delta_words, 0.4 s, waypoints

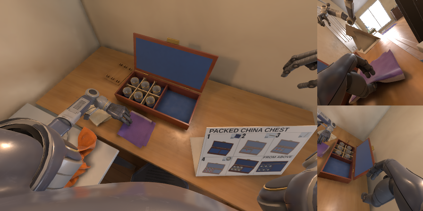R 417 279 266, -18 97 18, -69 -26 67, 42, tips 15 18 125, 24 75 125, 6 75 125, -10 40 66, -21 39 60. L -184 665 285, 43 88 -19, -80 47 37, 18, tips 15 -30 125, 24 -63 126, 6 -63 125, -10 -40 65, -22 -40 57. Base. Head 9 59. Camera 1478, 0 86 52, 100 0 0

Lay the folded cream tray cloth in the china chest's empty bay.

R right 0 open 1t500500500i500500500m500500500l500500500 L left 3 up 3 away 1 open 10t500505500i500494500m500494500r500500501l500500502
